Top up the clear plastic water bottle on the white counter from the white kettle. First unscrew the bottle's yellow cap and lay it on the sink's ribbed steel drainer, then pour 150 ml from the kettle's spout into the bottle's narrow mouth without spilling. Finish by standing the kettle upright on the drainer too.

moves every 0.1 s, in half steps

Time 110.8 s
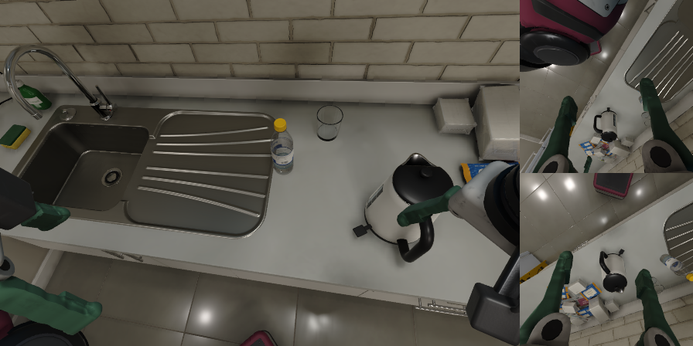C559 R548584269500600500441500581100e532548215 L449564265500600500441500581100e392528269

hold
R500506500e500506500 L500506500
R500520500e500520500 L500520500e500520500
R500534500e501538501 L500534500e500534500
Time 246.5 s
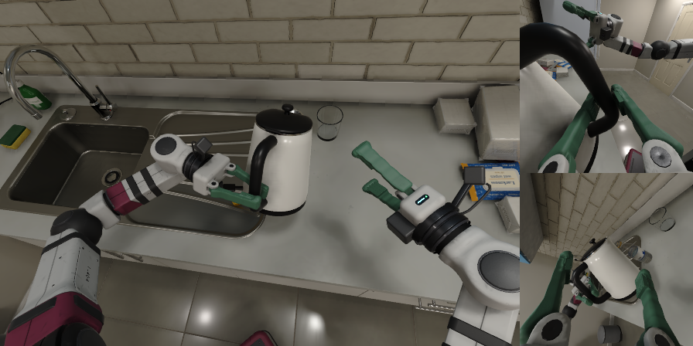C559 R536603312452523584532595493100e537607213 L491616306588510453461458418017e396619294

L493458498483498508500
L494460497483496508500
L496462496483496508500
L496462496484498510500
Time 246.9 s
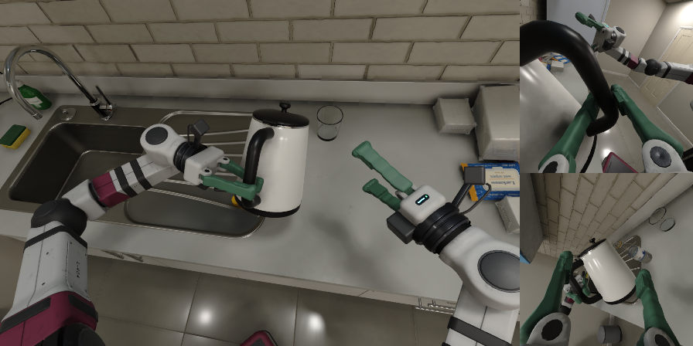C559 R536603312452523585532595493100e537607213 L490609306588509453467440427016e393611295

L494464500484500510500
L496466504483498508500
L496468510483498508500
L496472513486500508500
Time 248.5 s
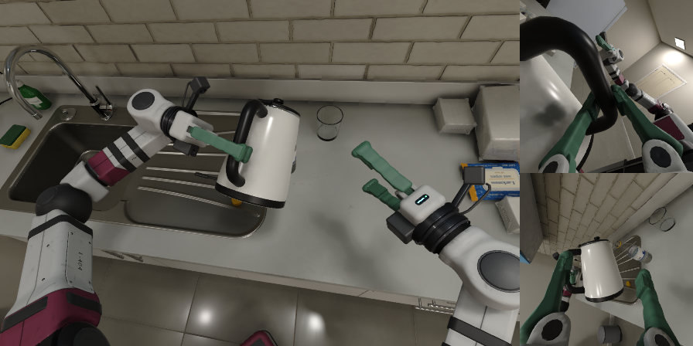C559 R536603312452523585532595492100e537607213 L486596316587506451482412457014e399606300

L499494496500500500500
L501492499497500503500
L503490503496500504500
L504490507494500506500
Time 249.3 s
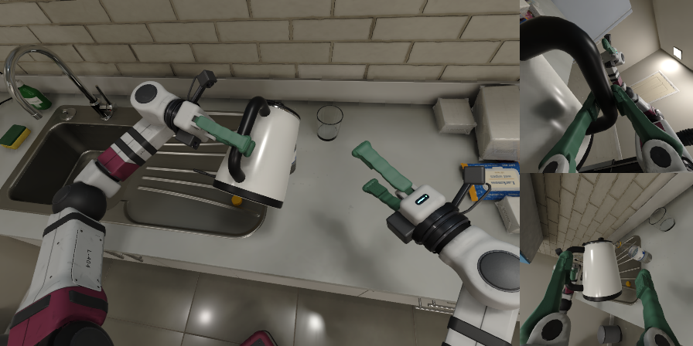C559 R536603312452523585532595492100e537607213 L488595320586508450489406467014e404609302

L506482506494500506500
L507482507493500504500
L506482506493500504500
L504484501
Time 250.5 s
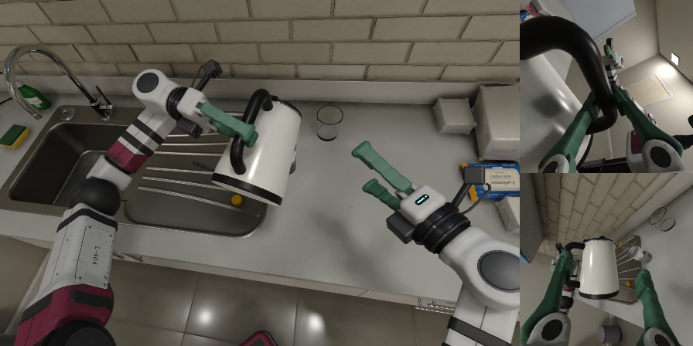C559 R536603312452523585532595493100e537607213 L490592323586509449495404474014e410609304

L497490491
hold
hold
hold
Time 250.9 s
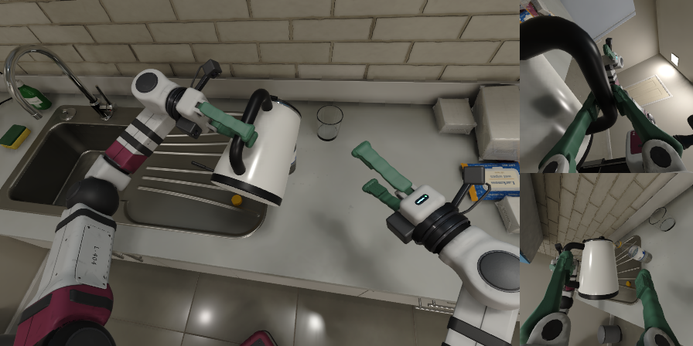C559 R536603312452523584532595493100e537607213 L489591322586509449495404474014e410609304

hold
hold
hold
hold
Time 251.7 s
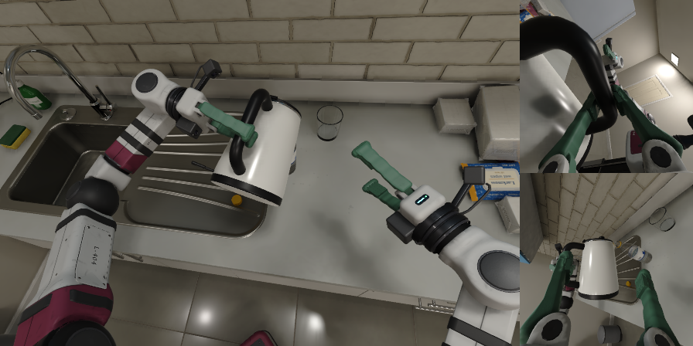C559 R536603312452523585532595492100e537607213 L490591322586509449495404474014e410609304

hold
hold
hold
hold
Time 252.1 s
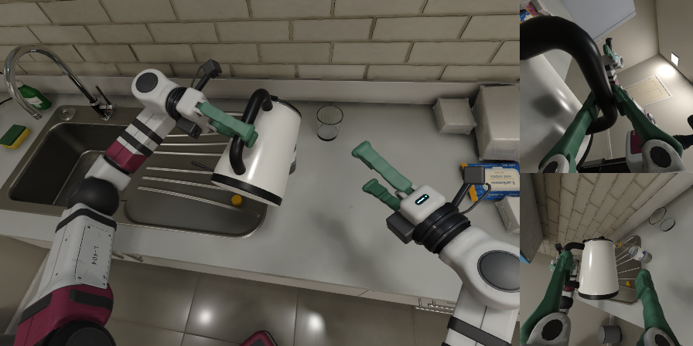C559 R536603312452523585532595492100e537607213 L490591322586509449495404474014e410609304

hold
hold
hold
hold
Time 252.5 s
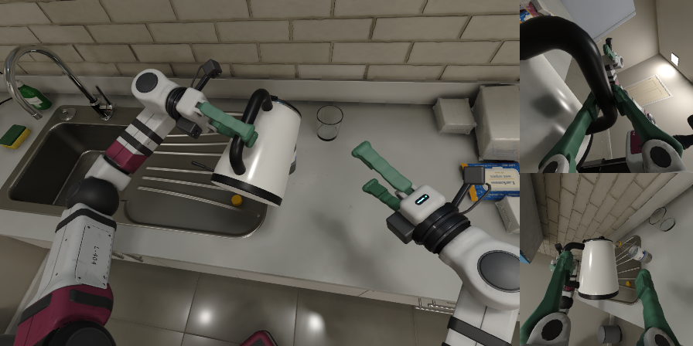C559 R536603312452523585532595492100e537607213 L490591322586509449495404474014e410609304

hold
hold
hold
hold
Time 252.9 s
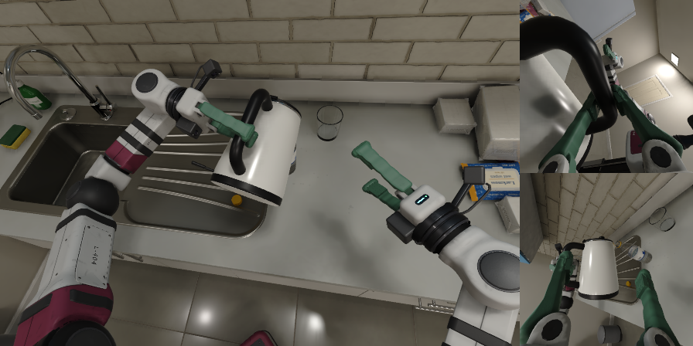C559 R536603312452523585532595492100e537607213 L490591322586509449495404474014e410609304

hold
hold
hold
hold
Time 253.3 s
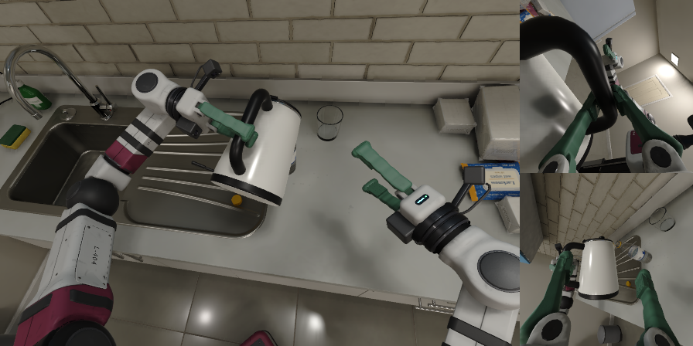C559 R536603312452523585532595492100e537607213 L490591322586509449495404474014e410609304

hold
hold
hold
hold
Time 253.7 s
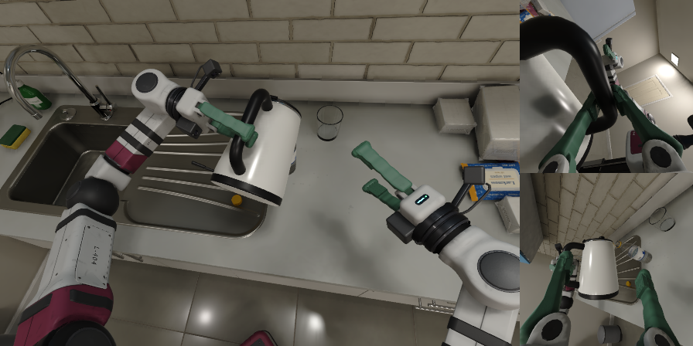C559 R536603312452523585532595492100e537607213 L490591322586509449495404474014e410609304

hold
hold
hold
hold
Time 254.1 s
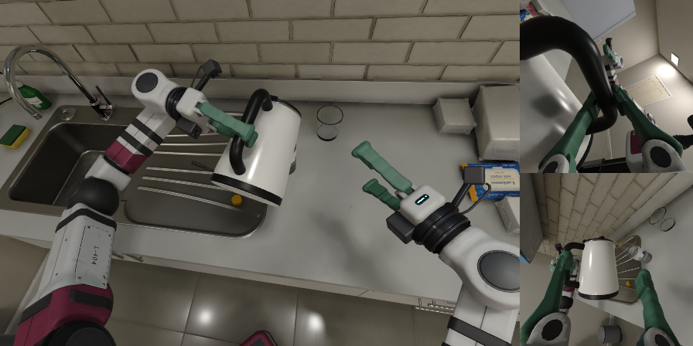C559 R536603312452523585532595492100e537607213 L490591322586509449495404474014e410609304

hold
L501490499499500501500
L504486504494500503500
L506484506494500503500
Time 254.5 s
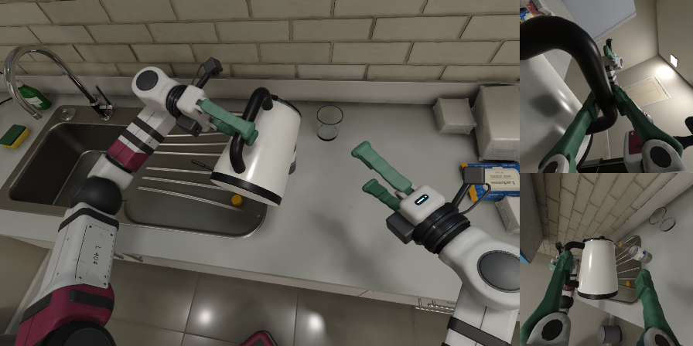C559 R536603312452523585532595493100e537607213 L490591323586509449496403476014e412609305

L504486504496500501500
L503488500
hold
hold
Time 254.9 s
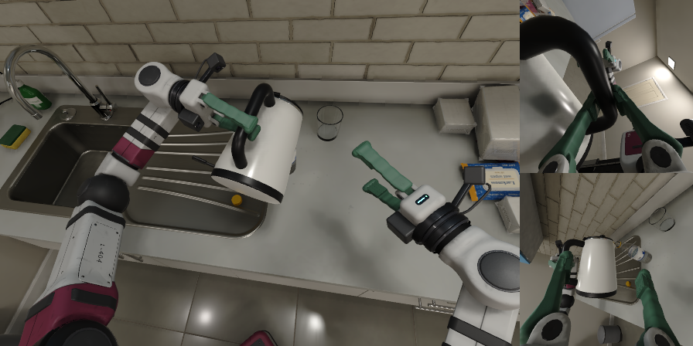C559 R536603312452523585532595492100e537607213 L491589325585508449497402479014e415609306

hold
L497494494501500501500
hold
hold
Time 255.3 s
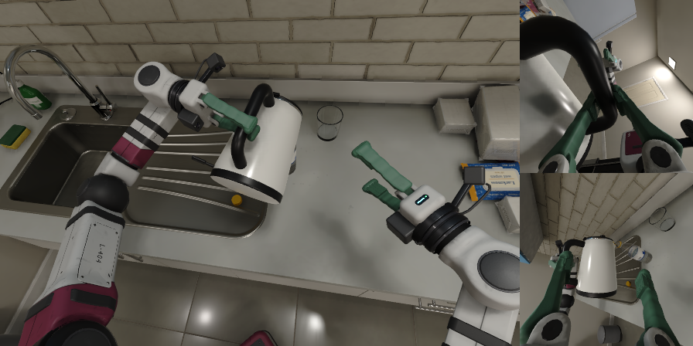C559 R536603312452523585532595493100e537607213 L491590325585509449498402479014e415609306

hold
hold
hold
hold
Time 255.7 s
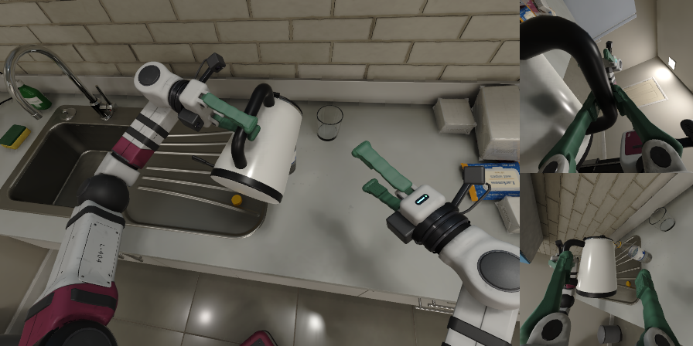C559 R536603312452523585532595492100e537607213 L491590325585509449498402479014e415609306

hold
hold
hold
hold
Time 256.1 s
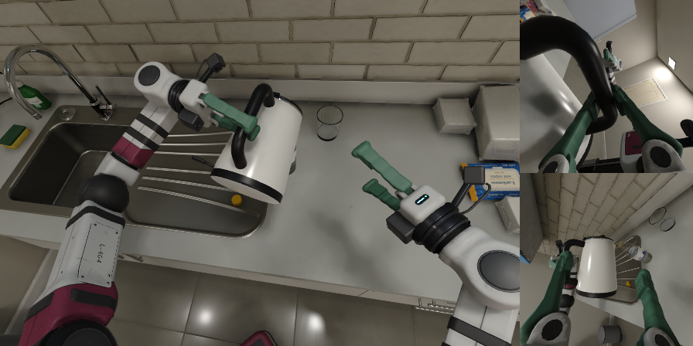C559 R536603312452523585532595493100e537607213 L491590325585509449498402479014e415609306

hold
hold
hold
hold
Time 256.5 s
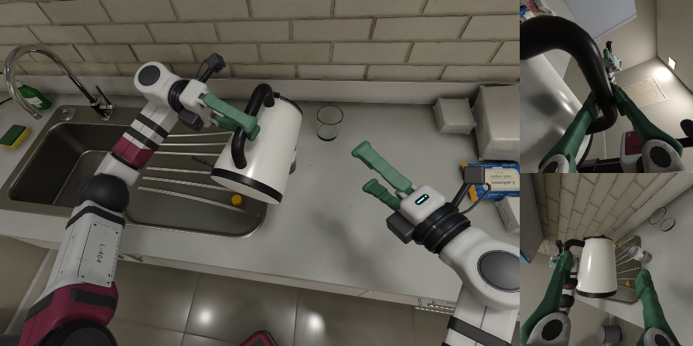C559 R536603312452523584532595492100e537607213 L491590325585509449498402479014e415609306

hold
hold
hold
hold
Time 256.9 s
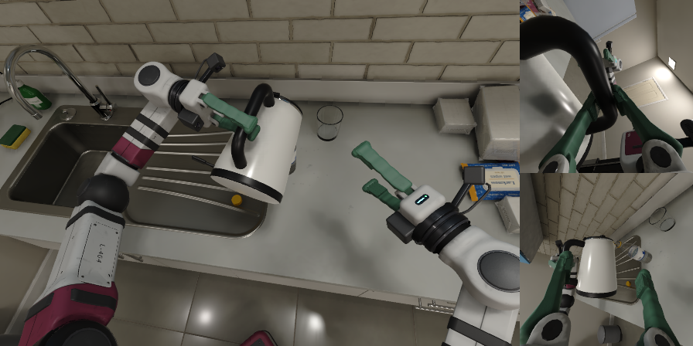C559 R536603312452523585532595492100e537607213 L491590325585509449498402479014e415609306

hold
hold
hold
hold
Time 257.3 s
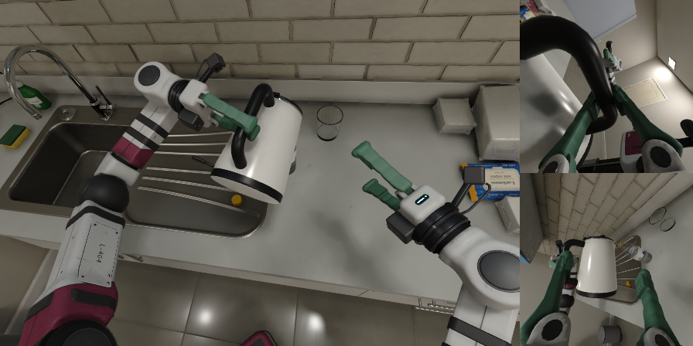C559 R536603312452523585532595492100e537607213 L491590325585509449498402479014e415609306

hold
hold
hold
hold
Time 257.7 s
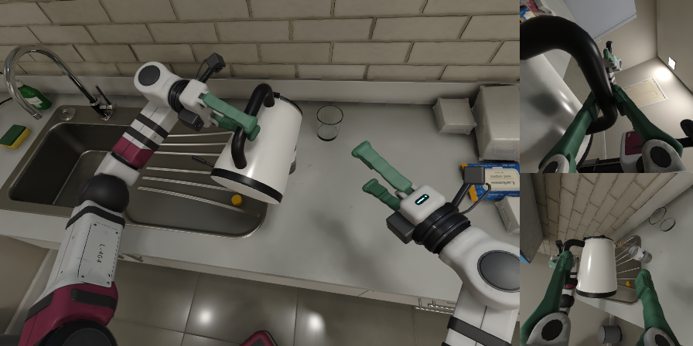C559 R536603312452523585532595492100e537607213 L491590325585509449498402479014e415609306

hold
hold
hold
hold
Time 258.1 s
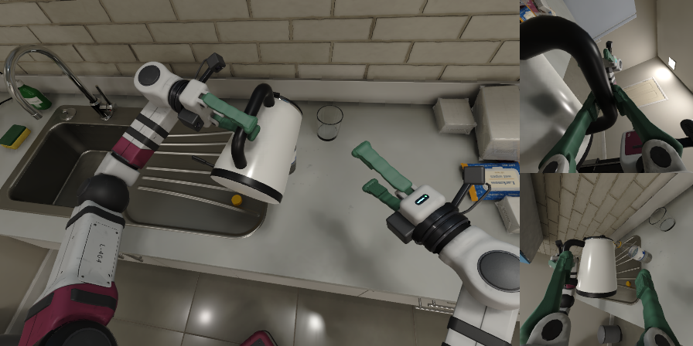C559 R536603312452523585532595492100e537607213 L491590325585509449498402479014e415609306

hold
hold
hold
L500492494500500500500
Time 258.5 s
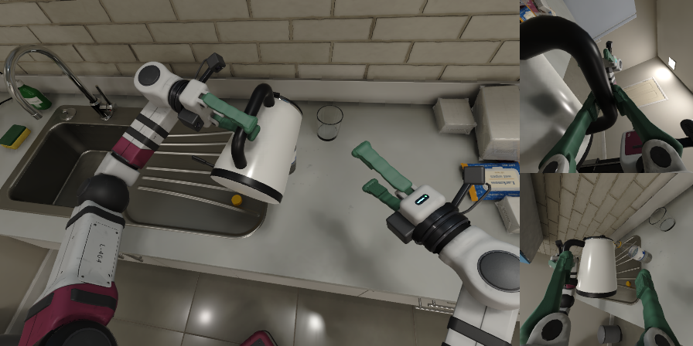C559 R536603312452523585532595492100e537607213 L491590325585509449498402479014e415609306

L501490499499500501500
L501488504496500501500
L501488504496500501500
L503488503496500501500
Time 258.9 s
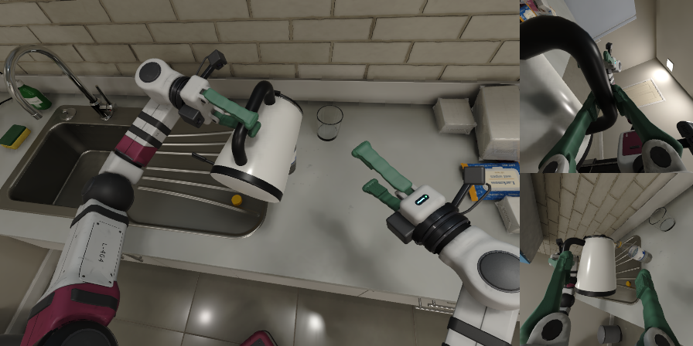C559 R536603312452523585532595493100e537607213 L491589326585508448498402482014e417609307

hold
L499492496
hold
hold
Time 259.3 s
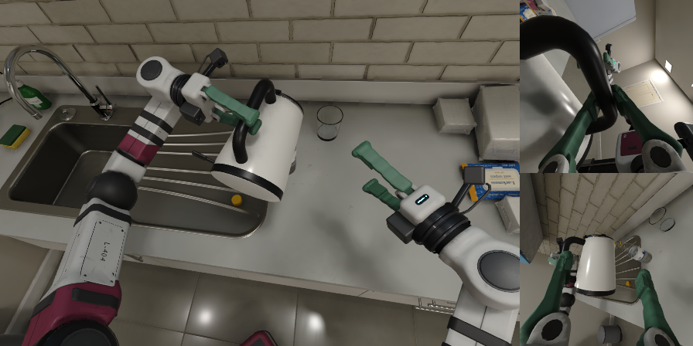C559 R536603312452523585532595492100e537607213 L492588327585508448499401483014e418609307

hold
hold
hold
hold
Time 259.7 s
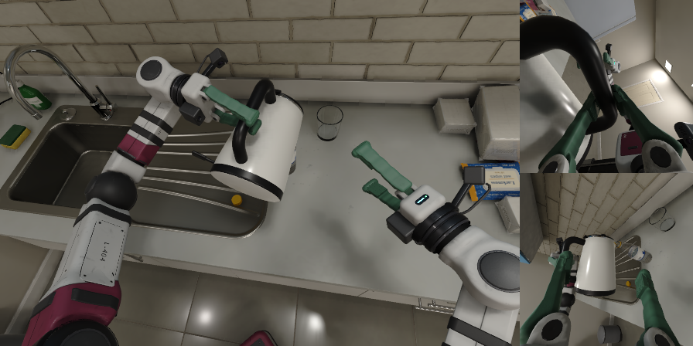C559 R536603312452523585532595492100e537607213 L492588327585508448499401483014e418609307

hold
L499492493
hold
hold
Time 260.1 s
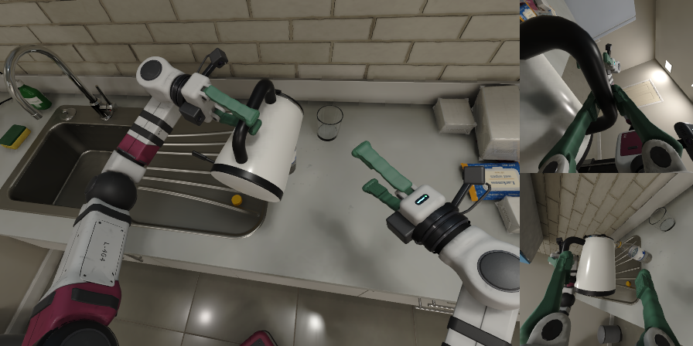C559 R536603312452523585532595492100e537607213 L492588327585508448499401483014e418609307

L499492496
L499490499
hold
hold
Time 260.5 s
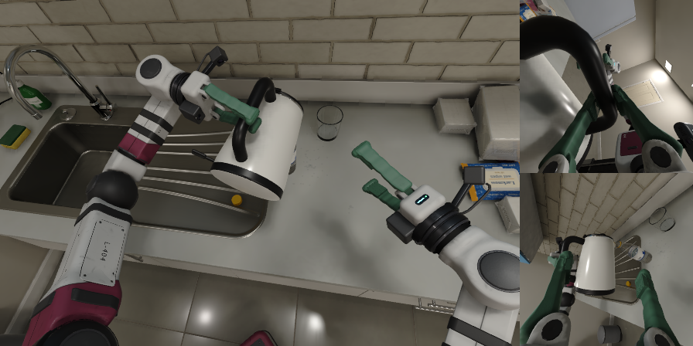C559 R536603312452523585532595492100e537607213 L492588327585508448499401483014e419608307

hold
hold
hold
L499492496499500501500
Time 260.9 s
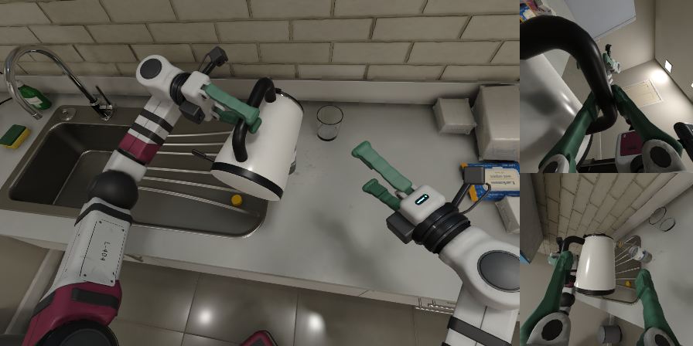C559 R536603312452523585532595492100e537607213 L492588327585508448499401483014e419608307

hold
hold
hold
hold
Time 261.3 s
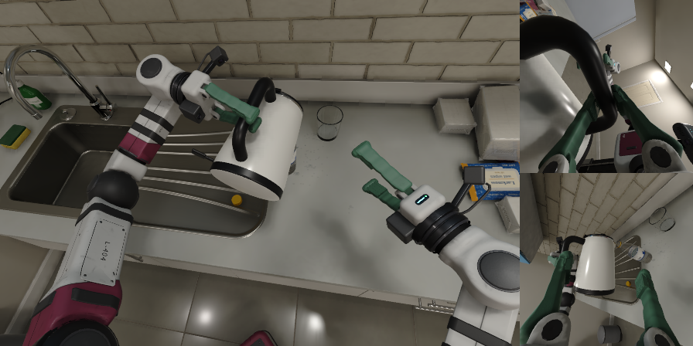C559 R536603312452523585532595492100e537607213 L492588328585508448500401484014e420608307

L500492494
L501490496499500501500
hold
L499492496
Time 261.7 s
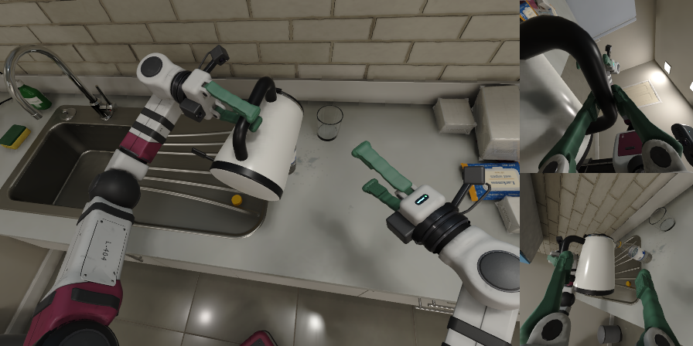C559 R536603312452523585532595492100e537607213 L492587328585508448500401485014e420608308

hold
hold
hold
L496496490504500499500
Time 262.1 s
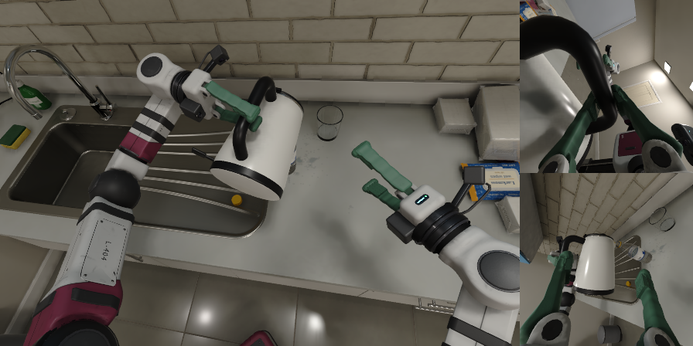C559 R536603312452523585532595492100e537607213 L492587328585508448500401485014e420608308

L493502481509500497500
L489508474513500496500
L486514469516500493500
L485518467519502493500
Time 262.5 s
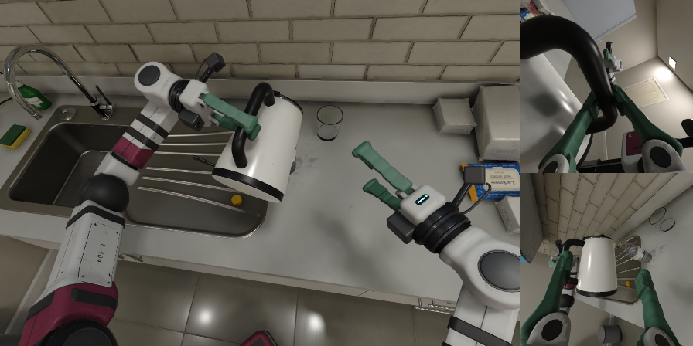C559 R536603312452523584532595492100e537607213 L491590324586509449496403477014e413609305

L485518470519502493500
L492508480
L496498490504500499500
L500494494503500500500
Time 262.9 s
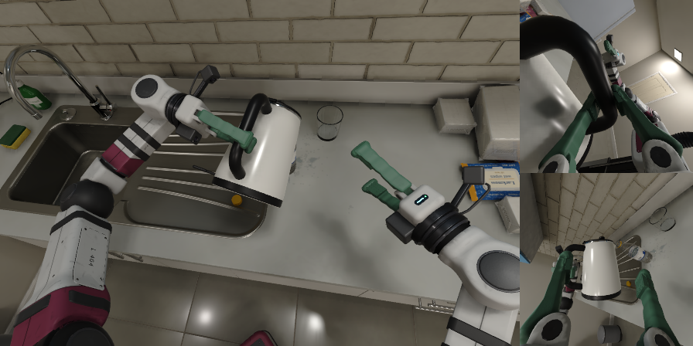C559 R536603312452523584532595493100e537607213 L489594321586510450493405469014e407609303

L500494494
hold
hold
L497492494504500499500
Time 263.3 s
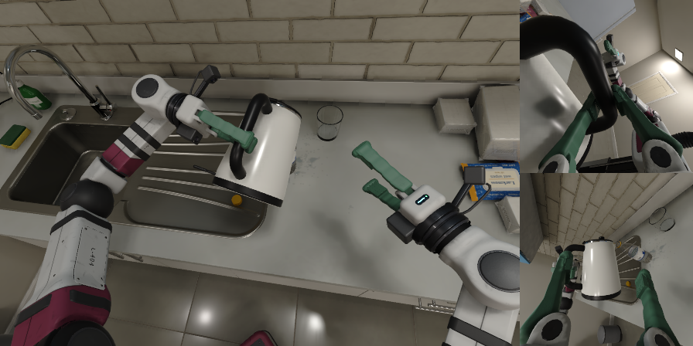C559 R536603312452523585532595492100e537607213 L489594321586510449493405469014e407609303

hold
hold
hold
hold
